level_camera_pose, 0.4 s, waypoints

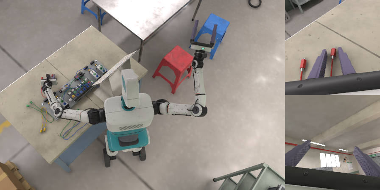R 525 1133 1066, 11 -63 77, 97 23 6, 128. L -627 1978 1108, -10 61 79, 99 0 12, 33. Base. Camera 1995, 9 90 43, 99 -10 0
R631783516511437577597523506128 L343994527490561579599500512033 B500500500

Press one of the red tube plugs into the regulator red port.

R631783517511438577597523506128 L343995527490562578599501512000
